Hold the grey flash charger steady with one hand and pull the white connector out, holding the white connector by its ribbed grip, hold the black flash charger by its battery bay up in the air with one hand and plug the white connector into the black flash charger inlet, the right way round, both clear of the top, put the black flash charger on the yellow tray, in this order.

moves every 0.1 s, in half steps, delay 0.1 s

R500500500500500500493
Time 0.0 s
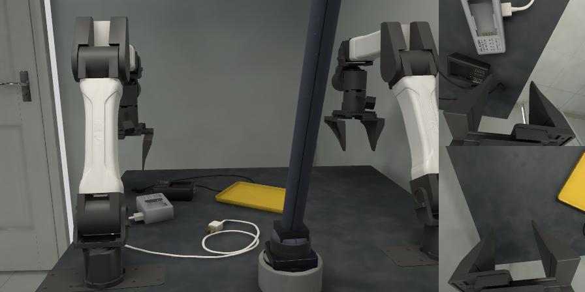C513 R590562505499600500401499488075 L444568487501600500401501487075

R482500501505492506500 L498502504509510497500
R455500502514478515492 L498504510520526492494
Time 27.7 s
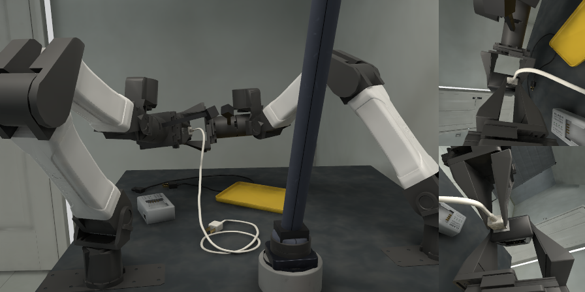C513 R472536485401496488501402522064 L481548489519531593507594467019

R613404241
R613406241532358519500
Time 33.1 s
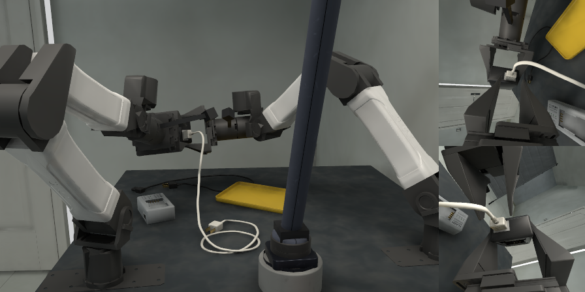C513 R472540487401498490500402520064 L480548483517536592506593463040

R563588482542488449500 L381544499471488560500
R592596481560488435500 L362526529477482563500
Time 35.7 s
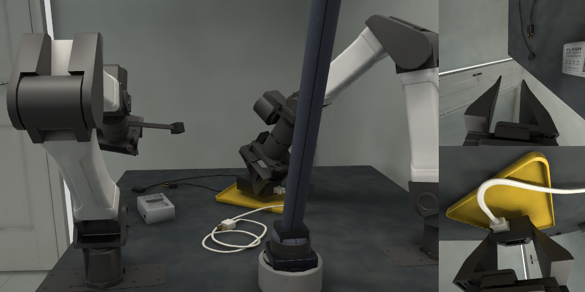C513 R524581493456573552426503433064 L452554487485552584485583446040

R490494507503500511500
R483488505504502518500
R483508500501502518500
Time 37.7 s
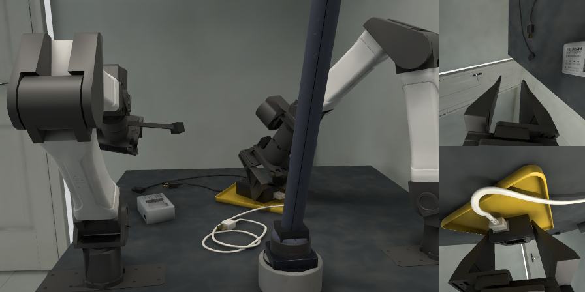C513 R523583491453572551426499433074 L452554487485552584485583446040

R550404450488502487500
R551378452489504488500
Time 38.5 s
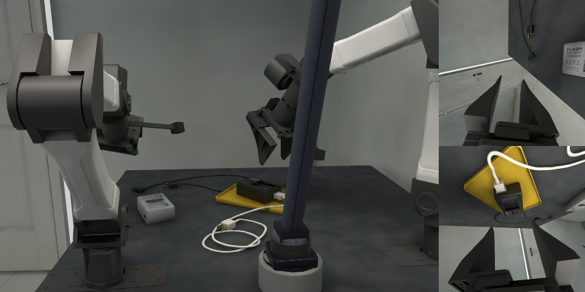C513 R527557487452570552425498434074 L452554487485552584485583446040

R503484494
hold
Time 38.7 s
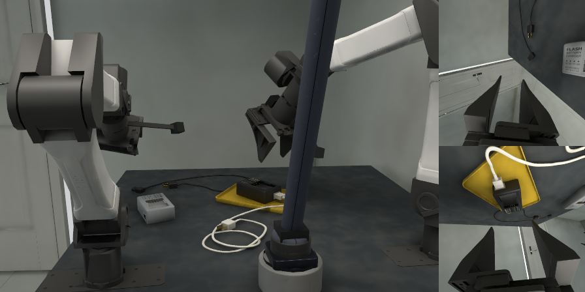C513 R527557487452571552425499434074 L452554487485552584485583446040

hold
hold
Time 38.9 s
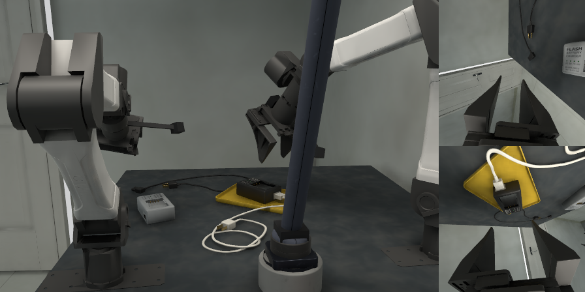C513 R527557487452571552425499434074 L452554487485552584485583446040

hold
hold
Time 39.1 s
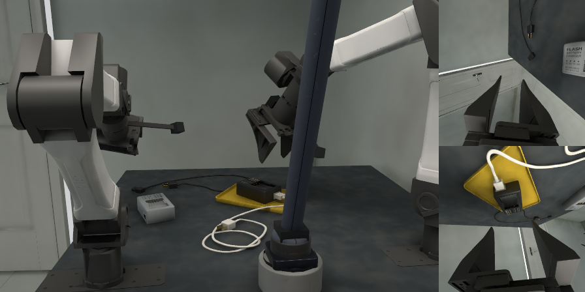C513 R527557487453571552425499434074 L452554487485552584485583446040

hold
hold
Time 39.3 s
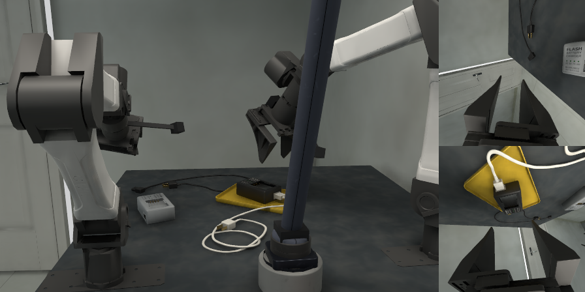C513 R527557487453571552425499434074 L452554487485552584485583446040

hold
hold
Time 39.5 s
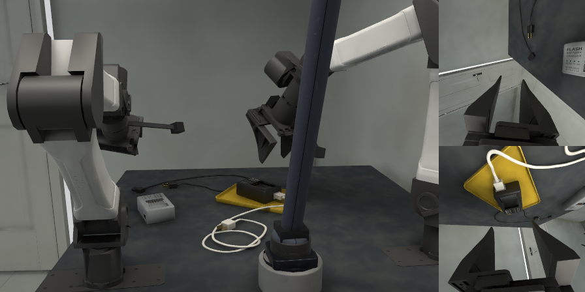C513 R527557487453571552425499434074 L452554487485552584485583446040

done
